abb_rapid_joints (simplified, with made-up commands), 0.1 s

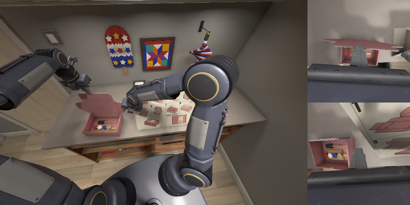R joints -43 29 -16 110 -16 28 60, 457 3 164, 35 23 -91, -29 -89 -34, 0. L joints -3 25 10 73 -23 72 -3, 560 199 298, 24 -8 -97, -31 -95 0, 0. Torso joints 490. Base. Head -18 50. Camera 46 -24 700, 61 -20 -77, -31 -95 0
T_ROB_R: MoveAbsJ [-42.7,28.9,-15.5,110.0,-16.1,27.7,60.5], v10, fine, tool0;
T_ROB_R: g_MoveTo 0.0;
T_ROB_L: MoveAbsJ [-3.5,25.2,10.1,73.3,-22.9,72.1,-3.1], v10, fine, tool0;
T_ROB_L: g_MoveTo 0.0;
Set_torso [490.4];
Set_base [0.0,0.0,0.0];
Set_head [-18.1,50.0];

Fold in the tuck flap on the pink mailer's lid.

T_ROB_R: MoveAbsJ [-42.8,28.8,-15.7,110.1,-16.1,27.4,60.7], v20, fine, tool0;
T_ROB_L: MoveAbsJ [-3.5,25.3,10.1,73.2,-22.8,72.0,-3.1], v30, fine, tool0;
Set_base [0.0,0.1,0.0];
Set_head [-18.0,50.0];
